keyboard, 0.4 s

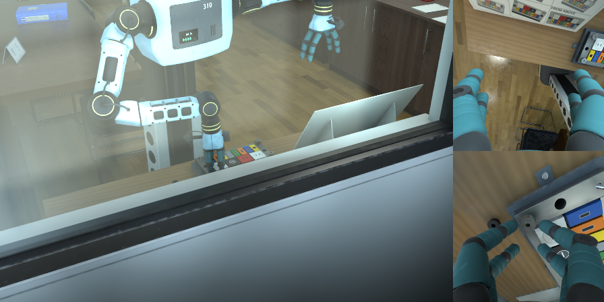R -57 899 1435, 8 100 0, 3 0 100, 26, tips 18 -21 131, 19 21 131, -19 21 131, -19 -21 131. L 303 628 1722, 0 100 0, -81 0 -59, 112, tips 19 66 131, 19 -66 131, -19 -66 131, -19 66 131. Base. Camera 966, -1 51 86, 100 3 0

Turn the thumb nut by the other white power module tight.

R> a7 w12 q48
